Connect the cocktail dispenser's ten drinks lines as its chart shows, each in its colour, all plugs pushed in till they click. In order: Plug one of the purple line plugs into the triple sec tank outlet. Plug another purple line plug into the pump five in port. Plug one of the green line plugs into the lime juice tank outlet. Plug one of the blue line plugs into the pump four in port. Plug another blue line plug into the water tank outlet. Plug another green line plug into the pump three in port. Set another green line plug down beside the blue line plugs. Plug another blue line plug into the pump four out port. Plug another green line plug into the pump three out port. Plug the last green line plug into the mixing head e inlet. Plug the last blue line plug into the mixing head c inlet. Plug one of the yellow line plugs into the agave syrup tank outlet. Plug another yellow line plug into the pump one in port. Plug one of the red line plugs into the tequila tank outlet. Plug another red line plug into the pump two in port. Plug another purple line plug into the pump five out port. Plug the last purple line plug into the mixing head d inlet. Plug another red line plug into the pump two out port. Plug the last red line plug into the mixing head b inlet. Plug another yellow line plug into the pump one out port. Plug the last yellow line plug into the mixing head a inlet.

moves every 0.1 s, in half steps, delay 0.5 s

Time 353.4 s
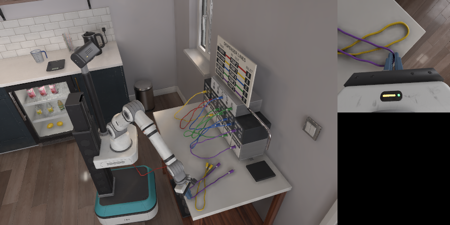C539 R515805433531594484455500411005e445699500

hold
hold
hold
hold
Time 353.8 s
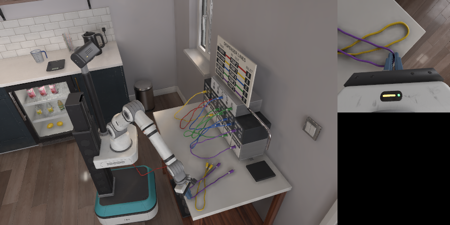C539 R515805433531594484455500411005e445699500

hold
R500498500
R499476502
R498446503
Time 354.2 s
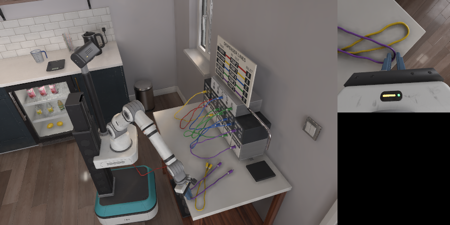C539 R515805433531594484455500411018e445699500

R523434520499488497500
R559446541499470495500
R593470558499454495500
R607486566498448492500
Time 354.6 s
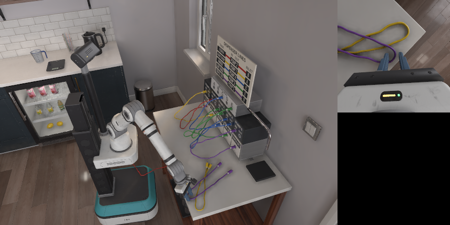C539 R515805433531594484455500411028e445699500

R610494570499446490500
R611496571501446491500
R611494571501446491500
R610494573502448489500
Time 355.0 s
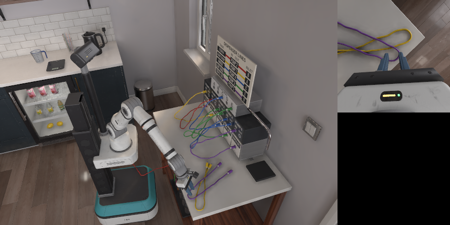C539 R520795436534593487463500407028e444696504

R604494571503448490500
R600494567503450490500
R585498556505458491500
R566498545504468493500
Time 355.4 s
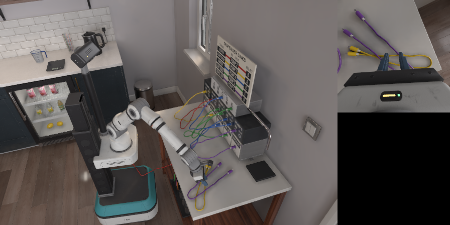C539 R542793450541591500499500400028e453701505

R540496527503480495500
R520498514499490497500
R505500503501496498500
R503498499
